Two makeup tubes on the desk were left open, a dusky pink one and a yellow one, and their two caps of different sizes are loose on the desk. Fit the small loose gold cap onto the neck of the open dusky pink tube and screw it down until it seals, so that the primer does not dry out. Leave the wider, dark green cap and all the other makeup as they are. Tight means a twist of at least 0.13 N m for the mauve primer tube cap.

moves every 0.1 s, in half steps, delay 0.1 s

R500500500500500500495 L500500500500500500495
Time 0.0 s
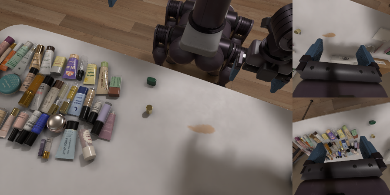C561 R465609387500600501594500465094e419575459 L569622325500600500593500464094e655587327

R497504493 L492504501500496500500
R495510482500498500500 L479510502500488500500
R489524463 L456522503500474500500
R484536442500496500495 L433534504500456500495
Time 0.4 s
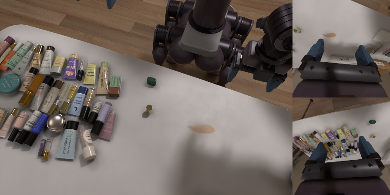C561 R464611385500600501594500465089e418577458 L566623326500600500595500469089e653588326

R479548426500496500500 L414544508500446500500
R476552417500494500495 L403548510500442500495
R475554414499494502500 L399550512500442500500
R476554412497494500495 L397550511500442500495
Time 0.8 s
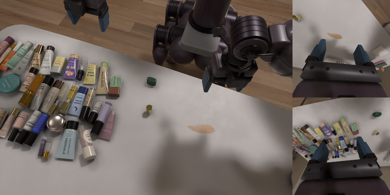C561 R460620370501600501595500468079e419589446 L549632327500600500600500506079e637595323

R475556411497494500500 L397550511497444500500e399532505
R475556411499494502495 L397550511497444500495e400530510
R475554414499494502500 L397550511499442502500e401532516
R478550421499494502495 L397552511500442500495e401534523
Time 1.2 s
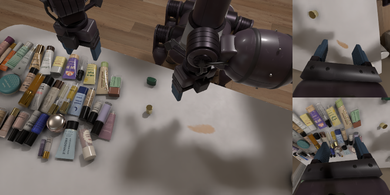C561 R455631352500600501596500472069e423599433 L528642329501600499590500544069e617602324

R482542436 L401552506499442502500e406532526
R486526454497498500495 L410552503499442502495e415528530
R493514475497498500500 L429552496499442502500
R496504488498498499495 L448548488499444502495
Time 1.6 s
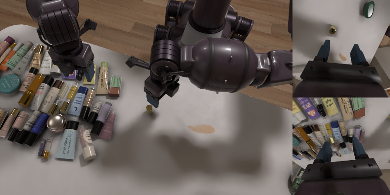C561 R452639341500600500597500475059e427604423 L509653330501600500565500576059e598609329

R498502499500500500500 L466540486499452502500
R500500500500500500495 L480528486499466502495
L490516490500482500500
R500500500500500500495 L496506495500492500497
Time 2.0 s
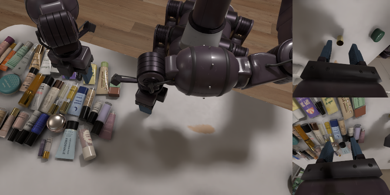C561 R452639340500600500597500476049e428605422 L502660328500600500540500592049e589613333

hold
hold
hold
L504508498500502500495
L508516496
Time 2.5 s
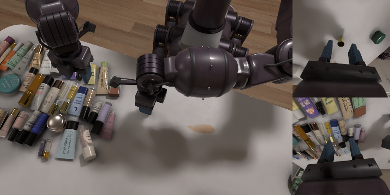C561 R451639340500600500597500475044e428605422 L502660328500600500538500593046e589614334

L511526495500500500495
L508532496
L504538498
L501538498
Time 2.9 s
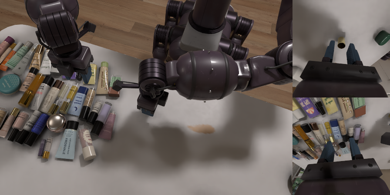C561 R451639340500600500597500475044e428605422 L504665327500600500538500592036e590616334

L500530500
L500520500
L499510502499500502497
hold
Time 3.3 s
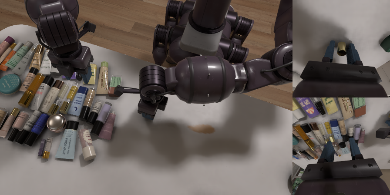C561 R452639340500600500597500475044e428605422 L504671327500600500538500593036e590619335

hold
hold
L500500500500500500495
L501500498500500500495
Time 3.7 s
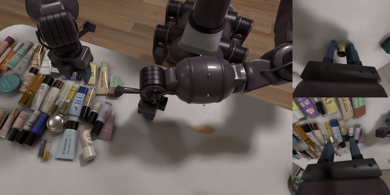C561 R451639340500600500597500475044e428605422 L504671327499600500538501593033e590619336

L501500498500500500495
L500500500500500500495
L499500502500500500495
L499500502500500500495e498492496
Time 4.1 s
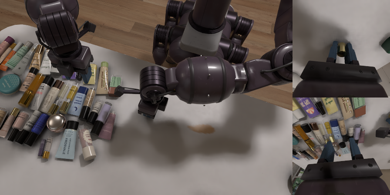C561 R451639340500600500597500475044e428605422 L504671327499600500538501593023e590619336

Le499492494
L501500498500500500495
hold
hold
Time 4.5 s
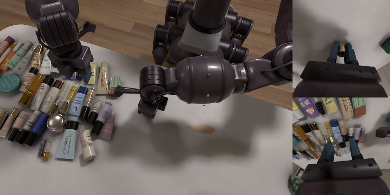C561 R451639340500600500597500475044e428605422 L504671327499600500538501593021e590618335

hold
L503486500
L507468497501500498500
L516440492
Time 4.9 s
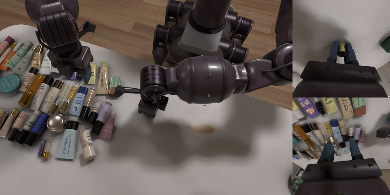C561 R451639340500600500597500475044e428605422 L504670327499600500538501593021e591618335

L525422486
R503504495 L532404479
R509510487 L537396475e535448471
R522520472 L541390470e537442472
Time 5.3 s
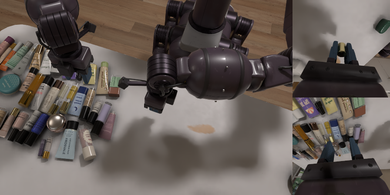C561 R452640339500600500597500475044e428605422 L509653324500600500538500593021e595612330

R532528459 L545390468501498498500e537442475
R541536446 L543390467e535444478
R544540438499500502500 L542392468e531444480
R548542436 L540396472e530442482
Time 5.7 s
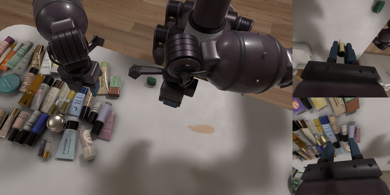C561 R458646331500600501597500475044e433608414 L518631317500600500537500593021e603601325

R549540437 L537402475e530426485
R547540440 L529426479e525432488
R546540445 L519450484e519446494
R543542457 L509480494e510474497
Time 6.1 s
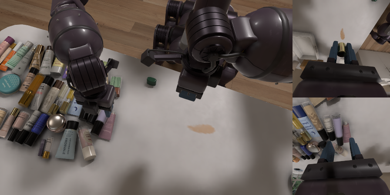C561 R468654318500600500597500475044e442613402 L525613313500600500537500593021e609587322

R537540468 L502492497
R527528482
R519518491
L500500500
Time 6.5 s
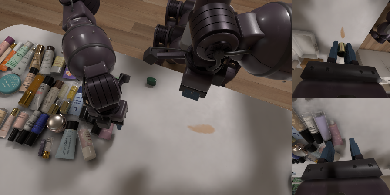C561 R475661313499600500597501476044e450616396 L526612312500600500537500593021e610584322

hold
R500500500
R500500500
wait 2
R500502500
R500506500
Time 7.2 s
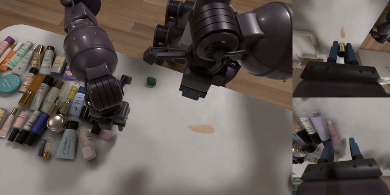C561 R476662312499600500597501476044e451617395 L526612312500600500537500593021e610584322

R501510498
R500512497500502500500
R500512497
R501512498
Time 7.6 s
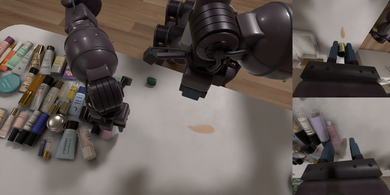C561 R476663312499600500597500475044e451617395 L526612312500600500537500593021e610584322

R501512498
R501512498
R500512497
R501512498
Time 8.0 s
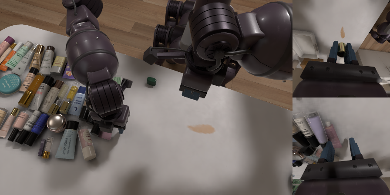C561 R476666311499600500597501475044e452618395 L526612312500600500537500593021e610584322

R500512497
R498512499
R498510499
R500508500
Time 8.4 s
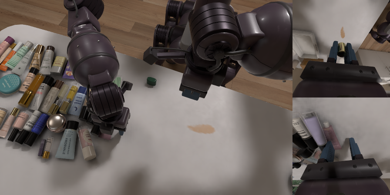C561 R476668311500600500597500475044e453619395 L526612312500600500537500593021e610584322

hold
R500504500
R500504500
R500506500
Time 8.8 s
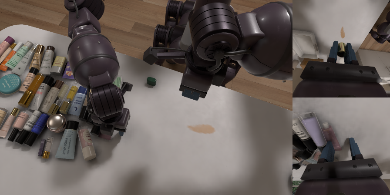C561 R476669311499600500597501475044e453620395 L526612312500600500537500593021e610584322

R500500500
hold
hold
hold
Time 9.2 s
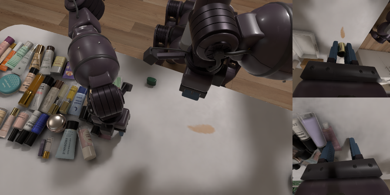C561 R476669311499600500597501475044e453620395 L526612312500600500537499593021e610584322

hold
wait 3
R500502500
R506502499
R510504497
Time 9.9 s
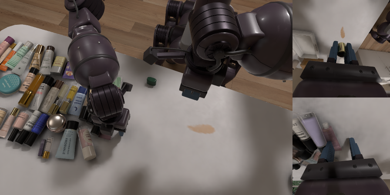C561 R476669311499600500597501475044e453620395 L526612312500600500537500593021e610584322

R516504494
R521504495
R523504495500500497500
R521504495
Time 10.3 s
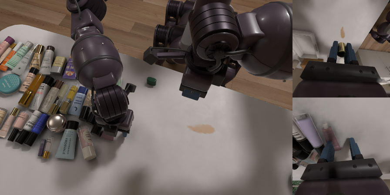C561 R479669310499600500597501475044e454620393 L526612312500600500537499593021e610584322

R515502496
R512502496
R508502499
hold
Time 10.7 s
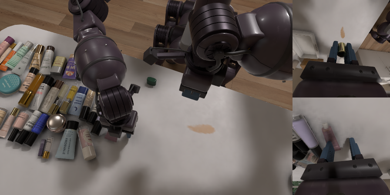C561 R482669309500600500597500475044e456621392 L526612312500600500537499593021e610584322

hold
hold
hold
R498496503
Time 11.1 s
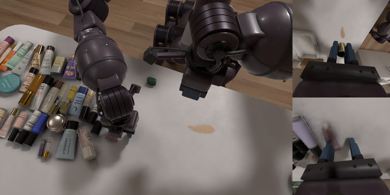C561 R482669309500600500597500475044e456621392 L526612312500600500537500593021e610584322

R494492508
R488492521503502500500
R480496532508504499500
R476502537508504499500
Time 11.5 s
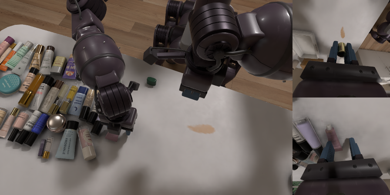C561 R480668312500600501597500474044e454621394 L526612312500600500537500593021e610584322

R480506532507502497500
R488514521504502498500
R494518508
R500524500
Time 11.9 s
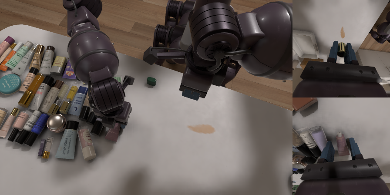C561 R477670318502600505596500472044e451622398 L526612312500600500537500593021e610584322

R500522500
R500514500
hold
hold
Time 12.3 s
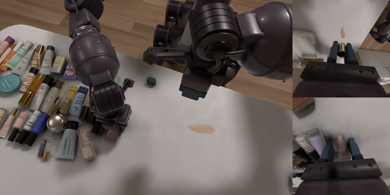C561 R477673318502600505596500472044e451623398 L526612312500600500537500593021e610584322

R500500500500500500497
R500500500500500500496
hold
R500500500500500500497
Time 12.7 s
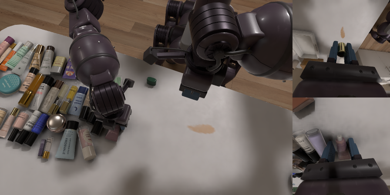C561 R477673318502600505596500472040e451623398 L526612312500600500537500593021e610584322

hold
R500500500500500500497
hold
R500500500500500500497
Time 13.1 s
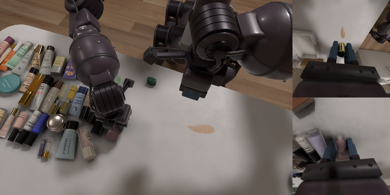C561 R477673318502600505596500472034e451623398 L526612312500600500537500593021e610584322

hold
R500500500500500500497
hold
hold
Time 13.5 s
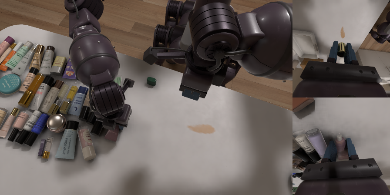C561 R477673318502600505596500472030e451623398 L526612312500600500537500593021e610584322

R500500500500500500496
R500500500500500500509
hold
hold
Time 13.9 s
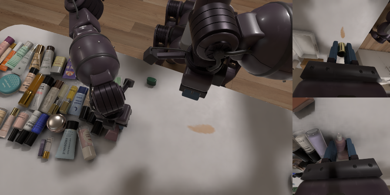C561 R477673318502600505596500472030e451623398 L526612312500600500537500593021e610584322

hold
hold
hold
R500500500500500500509
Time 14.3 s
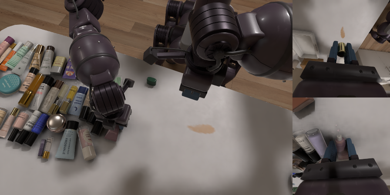C561 R477673318502600505596500472031e451623398 L526612312500600500537500593021e610584322

hold
hold
R502492501
R500480503
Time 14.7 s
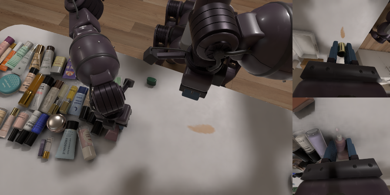C561 R477673318502600505596500472031e451623398 L526612312500600500537500593021e610584322

R502462504501502498500
R503452507503504495500
R509448509506512487500
R510452510508520479500
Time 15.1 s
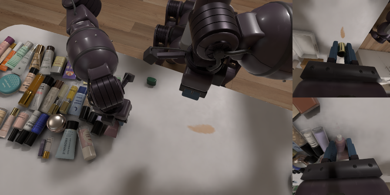C561 R477665319504600507595498470031e450621398 L526612312500600500537500593021e610584322

R513462509512526469500
R515470510517532463500
R517476510519536459500
R517476510517536458500
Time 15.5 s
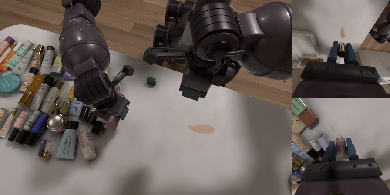C561 R480658321528595512585482451031e449621399 L526612312500600500537500593021e610584322

R519474508517536458500e498516513
R519474508517536458500
R517472507517538458500
R517474507517538458500 L497500500
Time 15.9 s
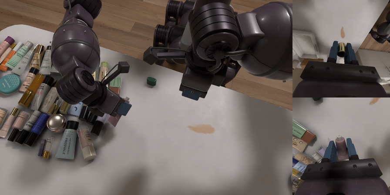C561 R484652322556582512562468429031e449625402 L526612312500600500537500593021e610584322

R515472506517536458500 L487500505
R515474503516536457500 L474500509499500502500
R514472505516536457500 L456500518
R514472505517536458500 L439500523
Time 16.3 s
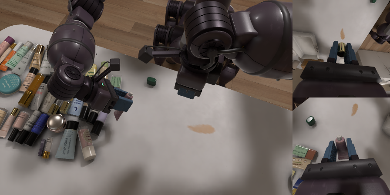C561 R487647323580561503531463412031e450631407 L522612313500600500537500593021e608584322

R514470505517536458500 L426500529
R512472504517538458500 L422500528
R512472504517538458500 L423502529
R510470502517536458500 L426504529
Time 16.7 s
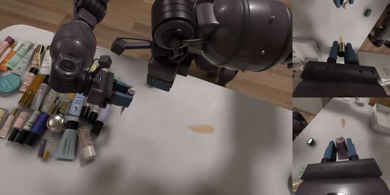C561 R490641324592536486497471404031e451640414 L508612319500600500537500593021e595584325

R510470502516536457500 L436508525e438490525
R509472501514536459500 L446512521
R509476501515534462500 L458512514
R506478502514530466500 L466514513
